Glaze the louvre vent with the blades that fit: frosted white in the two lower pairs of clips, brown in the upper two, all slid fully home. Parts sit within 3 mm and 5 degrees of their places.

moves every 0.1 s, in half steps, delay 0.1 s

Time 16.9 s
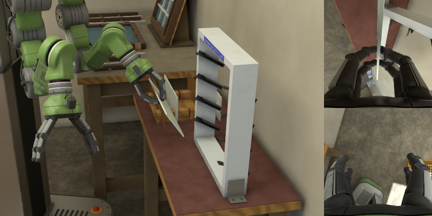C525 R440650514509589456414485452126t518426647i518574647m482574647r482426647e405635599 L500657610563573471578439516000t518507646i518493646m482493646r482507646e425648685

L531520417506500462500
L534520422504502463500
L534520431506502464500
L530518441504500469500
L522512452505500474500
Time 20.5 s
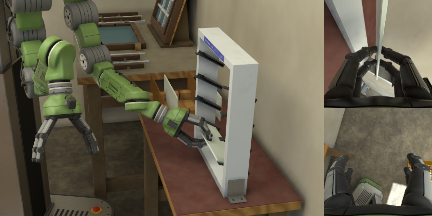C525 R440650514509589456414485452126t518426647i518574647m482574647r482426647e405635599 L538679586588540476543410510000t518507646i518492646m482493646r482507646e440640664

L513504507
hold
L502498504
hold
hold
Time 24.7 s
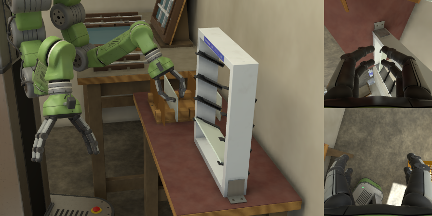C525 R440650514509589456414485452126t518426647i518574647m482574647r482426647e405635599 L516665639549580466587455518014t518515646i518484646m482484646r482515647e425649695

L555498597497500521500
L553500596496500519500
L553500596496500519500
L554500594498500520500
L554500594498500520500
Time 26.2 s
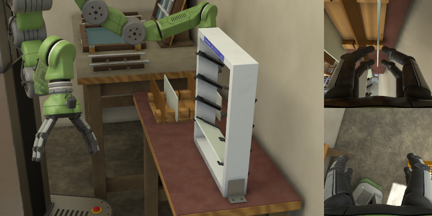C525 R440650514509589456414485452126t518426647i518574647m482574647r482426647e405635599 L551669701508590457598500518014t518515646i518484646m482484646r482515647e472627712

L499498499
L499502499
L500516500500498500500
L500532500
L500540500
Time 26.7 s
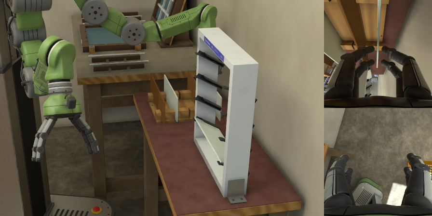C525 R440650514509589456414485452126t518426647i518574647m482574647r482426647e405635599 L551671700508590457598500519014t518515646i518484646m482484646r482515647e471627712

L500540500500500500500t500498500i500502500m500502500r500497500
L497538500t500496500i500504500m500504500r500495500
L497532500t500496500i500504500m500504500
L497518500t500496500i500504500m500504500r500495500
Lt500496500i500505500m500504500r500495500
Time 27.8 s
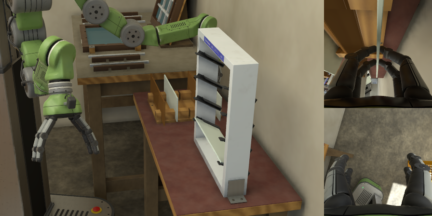C525 R440650514509589456414485452126t518426647i518574647m482574647r482426647e405635599 L551681700508590457598500519001t518508646i518491646m482491646r482507647e471629712

L499490501t500479488i500531480r500469479
L499476501
L497452500r500469480
L497430500
L493410496e508488500
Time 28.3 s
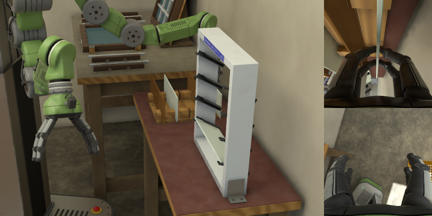C525 R440650514509589456414485452126t518426647i518574647m482574647r482426647e405635599 L551677700508590457598500519000t518507645i518492646m482492646r482506646e470629712

L484398491e507488495
L467400477e497496492
L448414462500500500500e478502482
L427440449
L414466440500502497500
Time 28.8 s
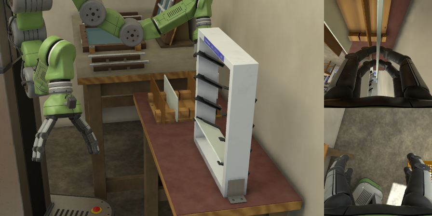C525 R440650514509589456414485452126t518426647i518574647m482574647r482426647e405635600 L545655696509590458598499520000t518507645i518492646m482492646r482506646e469628710

L407488433
L407500433499502499500
L410504430500502497500
L415506424501502493500
L422502417501500490500
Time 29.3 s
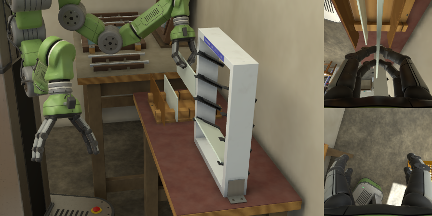C525 R440650514509589456414485452126t518426647i518574647m482574647r482426647e405635600 L522652680512590458598496520000t518507645i518492646m482492646r482506646e448635703

L427502411501500487500
L436498405502502483500
L447496399503502479500
L459494394505500474500
L470492391504500469500
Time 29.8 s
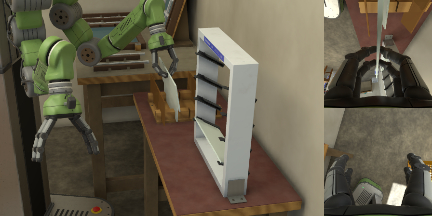C525 R440650514509589456414485452126t518426647i518574647m482574647r482426647e405635600 L506652656525589461596481519000t518507645i518492646m482492646r482506646e432644696

L483488392504500466500
L493486393506500464500
L502486392506500462500
L509486394506502462500
L514484396504502460500
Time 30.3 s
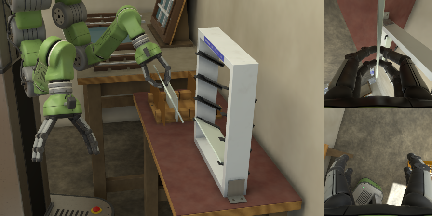C525 R440650514509589456414485452126t518426647i518574647m482574647r482426647e405635600 L503650628551580467586453518000t518507645i518492646m482492646r482506646e427647691

L517482399506500459500
L517482399506500459500
L517484399507500460500
L516484400506502462500
L515484407504502463500
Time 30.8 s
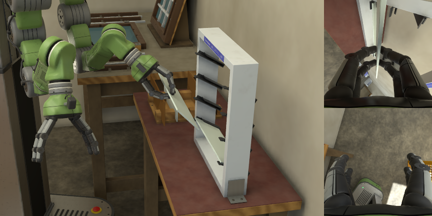C525 R440650514509589456414485452126t518426647i518574647m482574647r482426647e405635600 L508647601574560471565426514000t518507645i518492646m482492645r482506646e428646678

L514486420504500469500
L512488437505500474500
L507490460504502481500
L504494484
hold
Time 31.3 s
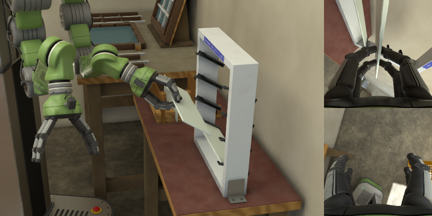C525 R440650514509589456414485452126t518426647i518574647m482574647r482426647e405635600 L512644581587542473546412510000t518507645i518492646m482492645r482506646e430642667

L502496504500500497500
hold
hold
L510502504498498496500
L520510508498498493500
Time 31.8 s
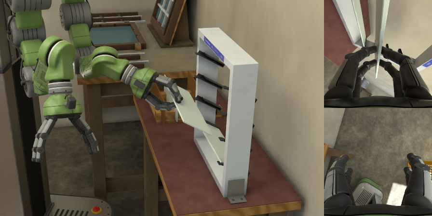C525 R440650514509589456414485452126t518426647i518574647m482574647r482426647e405635600 L512644581587540472544411510000t518507645i518492646m482492645r482506646e430642666

L527514509498498493500
L529514510498498496500
L529516510
L527516509
L529516507i500531480m500530482
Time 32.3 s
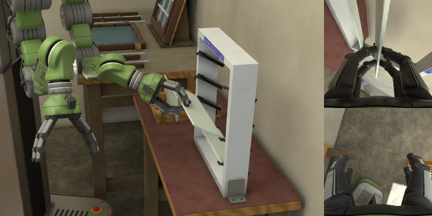C525 R440650514509589456414485452126t518426647i518574647m482574647r482426647e405635600 L519648582589537474541410512000t518507645i518492646m482492645r482506646e431642667

L529514507
L532514510
L532516510
L534518510
L536520511
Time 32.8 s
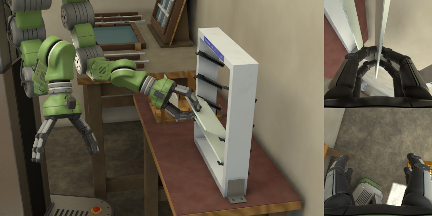C525 R440650514509589456414485452126t518426647i518574647m482574647r482426647e405635600 L528653584589537474541410512000t518507645i518492646m482492645r482507646e435642667

L536520511
L533516509
L529514507
L523510508
L517506508
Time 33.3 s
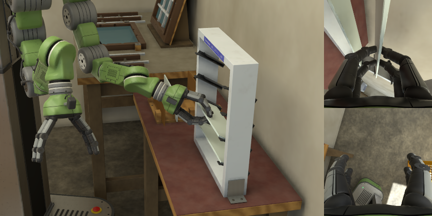C525 R440650514509589456414485452126t518426647i518574647m482574647r482426647e405635600 L537659586589537474541410512000t518507645i518492646m482492645r482507646e439640666

L512504505
L504500504
hold
hold
hold
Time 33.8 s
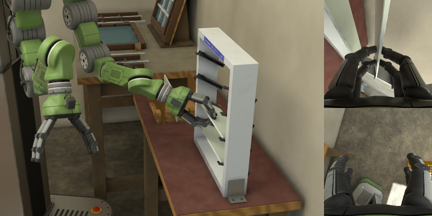C525 R440650514509589456414485452126t518426647i518574647m482574647r482426647e405635600 L540660586589537473541410512000t518506645i518492646m482492645r482507646e440640666

L500498503t500490495i500517492m500516493r500483492
L497498503t500501500i500501500m500501500r500499500
Li500499500m500499500r500501500
Lt500501500i500499500m500499500r500501500
L499498501t500501499i500499499m500499499r500501499
L496496502t500503499i500498499m500498499r500502499
L486490501t500505500i500496500m500495500r500506500
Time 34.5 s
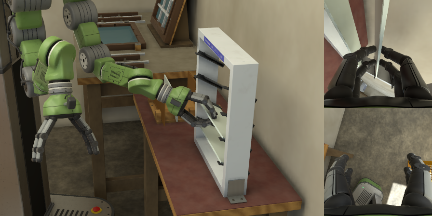C525 R440650514509589456414485452126t518426647i518574647m482574647r482426647e405635600 L540660586589537473541409512004t518509646i518489646m482489646r482509647e440640666

L473482497t500505501i500495500m500494500r500506500
L454474493t500504501
L443468491i500498500m500498501
L443468491i500500501m500501501
L452472493
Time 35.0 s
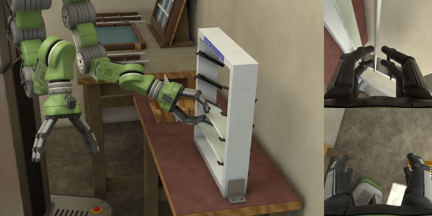C525 R440650514509589456414485452126t518426647i518574647m482574647r482426647e405635600 L532655585589537473541409512015t518515646i518483646m482483646r482515646e436641667

L472484498
L489492500i500501500
hold
hold
L488504525499500510500
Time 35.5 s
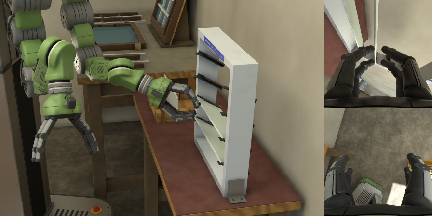C525 R440650514509589456414485452126t518426647i518574647m482574647r482426647e405635600 L525651584589537474541409511015t518515646i518484647m482484647r482515646e434642667

L476508552498500520500
L469512575495498528500
L466514586494498533500
L464518595496500537500
L464518600496500537500
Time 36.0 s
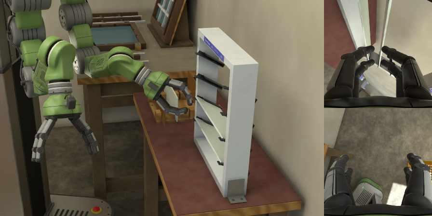C525 R440650514509589456414485452126t518426647i518574647m482574647r482426647e405635600 L519654597581551473556419514015t518515646i518484647m482484647r482515646e430645677

L464518603496500537500
L464516603496500537500
L467516606497500535500
L470514606497498535500
L473514606497498533500
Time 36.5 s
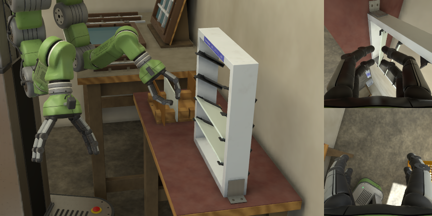C525 R440650514509589456414485452126t518426647i518574647m482574647r482426647e405635600 L510660623561573469579441516015t518515646i518484647m482485647r482515646e424648692

L476514608497500533500
L477514610497500533500
L480510610497498530500
L483510610498498528500
L484510611498500528500
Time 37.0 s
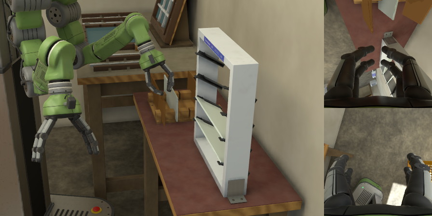C525 R440650514509589456414485452126t518426647i518574647m482574647r482426647e405635600 L503663650538586466592466518015t518515646i518484647m482485647r482515646e419648699

L486510610498500528500e510496504
L487510611500500527500e520498505
Re500502500 L487512605498500526500e523490505
L487514600498500526500
L489516580499500521500
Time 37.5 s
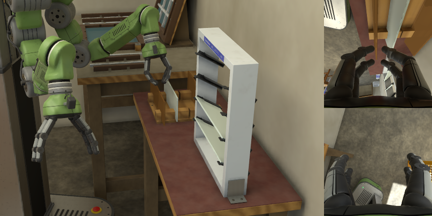C525 R440650514509589456414485452126t518426647i518574647m482574647r482426647e405635600 L499666678517591464598489519015t518515646i518484647m482485647r482515646e421646701

L492518558501498514500
L496512531
hold
hold
hold
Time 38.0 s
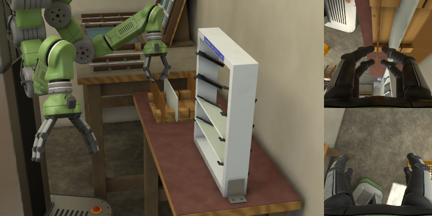C525 R440650514509589456414485452126t518426647i518574647m482574647r482426647e405635599 L497669690508592463598499519015t518515646i518484647m482485647r482515646e423643702

hold
L499516501501502501500
L500534503
L499542501e492510500
L499540501500500500500t500498501i500504500m500503500r500498501e489506498
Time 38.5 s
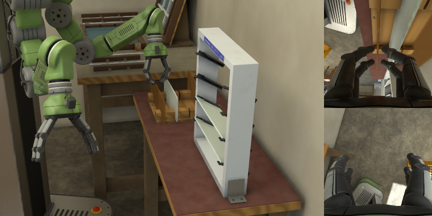C525 R440650514509589456414485452126t518426647i518574647m482574647r482426647e405635599 L497673690507593464598500519015t518515646i518484647m482485647r482515646e423644702

L497538500t500496501i500506500m500505500r500496501
L497534500t500496500m500505500r500495500
L499520501t500494500i500506500m500505500r500494500
L499506501t500494500i500506500m500505500r500494500
Lt500495500i500506500m500506500r500494500
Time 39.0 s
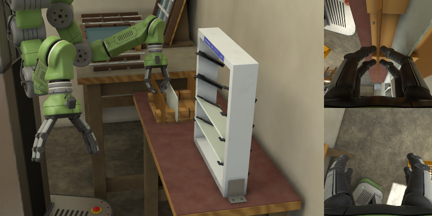C525 R440650514509589456414485452126t518426647i518574647m482574647r482426647e405635599 L497682690506593464598500518005t518511647i518490647m482489647r482511647e420646701

Lt500498499i500504498m500502499r500497499
Lt500490495i500516492m500514493r500485493
Lt500482489i500527483m500526484r500474484
Lt500476486i500534478m500533479r500467478
Lm500532480
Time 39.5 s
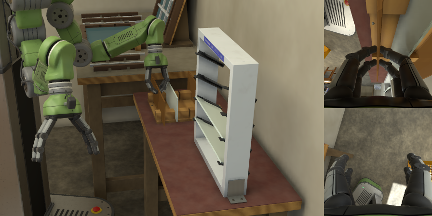C525 R440650514509589456414485452126t518426647i518574647m482574647r482426647e405635599 L497682690507593464598500519000t518507646i518492647m482492646r482507647e420646701

L499488501t500478487m500531480
L499474501r500469480
L497452500
L499428499
L501418482
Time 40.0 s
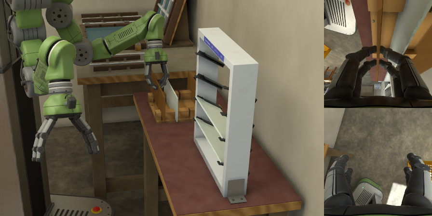C525 R440650514509589456414485452126t518426647i518574647m482574647r482426647e405635599 L497678691507593464598500519000t519507646i518492647m482493646r482507646e421645702

L505424450
L510444419501500496500
L512470399501500493500
L513486389500500489500
L514486388501502484500
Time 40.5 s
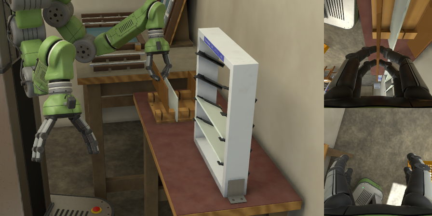C525 R440650514509589456414485452126t518426647i518574647m482574647r482426647e405635600 L500662673510593465598497519000t519507646i518492647m482493646r482507646e426642700

L513478386501500479500
L510470389502500474500
L509464391503500470500
L510458392504500469500
L509454394504500466500
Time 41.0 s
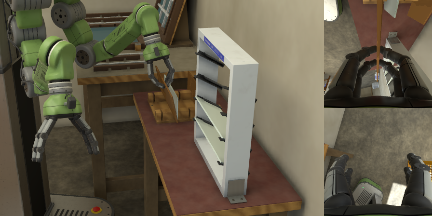C525 R440650514509589456414485452126t518426647i518574647m482574647r482426647e405635600 L504657644529591469595476518000t519507646i518492647m482493646r482507646e430645694

L510450398504500463500
L509448399504500460500
L510446401506500459500
L509444405506500459500
L509444405506500459500
